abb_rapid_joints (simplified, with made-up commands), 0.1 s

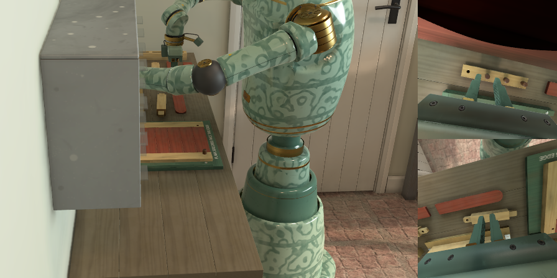R joints 70 70 -83 135 -140 102 43, 326 -274 115, 0 0 -100, 14 99 0, 12. L joints 76 9 -86 59 85 -82 69, 608 47 54, 26 -5 -96, -15 -99 1, 28. Torso joints 345. Base. Camera 777 1682 867, -26 -86 -44, -96 27 4
T_ROB_R: MoveAbsJ [70.2,69.5,-82.6,135.1,-140.0,101.6,42.7], v10, fine, tool0;
T_ROB_R: g_MoveTo 12.0;
T_ROB_L: MoveAbsJ [76.5,8.8,-86.4,59.3,85.4,-81.6,69.1], v10, fine, tool0;
T_ROB_L: g_MoveTo 28.3;
Set_torso [344.7];
Set_base [0.0,0.0,0.0];

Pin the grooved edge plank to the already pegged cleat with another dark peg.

T_ROB_L: MoveAbsJ [74.6,6.7,-86.3,54.2,83.6,-78.4,65.6], v300, fine, tool0;
Set_base [0.0,0.1,0.0];
